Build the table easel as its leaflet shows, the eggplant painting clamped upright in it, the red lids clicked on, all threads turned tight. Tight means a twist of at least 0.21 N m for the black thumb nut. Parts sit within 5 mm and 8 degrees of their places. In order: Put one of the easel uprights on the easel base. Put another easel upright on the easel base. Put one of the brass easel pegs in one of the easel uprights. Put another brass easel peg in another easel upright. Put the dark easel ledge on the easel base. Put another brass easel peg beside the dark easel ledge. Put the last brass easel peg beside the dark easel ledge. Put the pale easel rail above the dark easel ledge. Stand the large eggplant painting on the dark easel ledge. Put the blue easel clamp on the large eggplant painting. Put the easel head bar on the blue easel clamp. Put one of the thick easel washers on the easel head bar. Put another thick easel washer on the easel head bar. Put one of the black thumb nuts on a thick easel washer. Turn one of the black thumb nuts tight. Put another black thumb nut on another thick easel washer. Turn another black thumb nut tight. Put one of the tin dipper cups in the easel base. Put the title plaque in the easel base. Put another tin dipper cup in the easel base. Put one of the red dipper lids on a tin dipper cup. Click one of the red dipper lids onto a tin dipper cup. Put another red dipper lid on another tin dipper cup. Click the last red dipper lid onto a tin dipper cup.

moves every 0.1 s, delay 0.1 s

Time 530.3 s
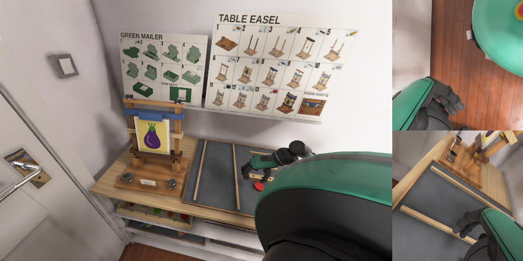C534 R575627339499600498405500532054t515512624i524581625m507581625r490540566l479540559e602583253 L432740167527571435550432446025t515473624i521433626m504434625r488432622l473430609e453609174 E464531

R519513501501498499500
R509509501
R503505500
hold
hold
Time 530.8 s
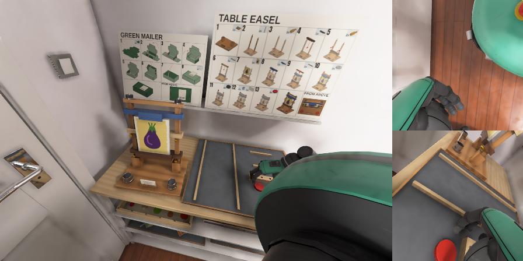C534 R582632339500600500405500530054t515512624i524581625m507581625r490540566l479540559e602583253 L432740167527571435550432446025t515473624i521433626m504434625r488432622l473430609e453609174 E464531

hold
hold
R499505501
R499510501
R500514502
R500516502
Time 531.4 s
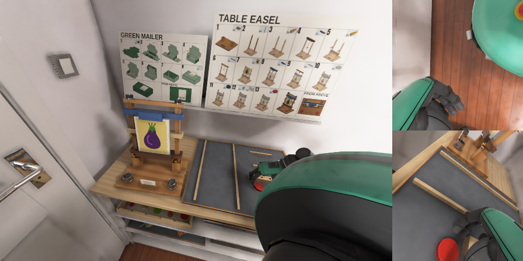C534 R582636340500600500405500530054t515512624i524581625m507581625r490540566l479540559e602584254 L432740167527571435550432446025t515473624i521433626m504434625r488432622l473430609e453609174 E464531

R500512501
R499507500
hold
hold
Rt500504500i500497500m500498500
Rt500506500i500495500m500495500
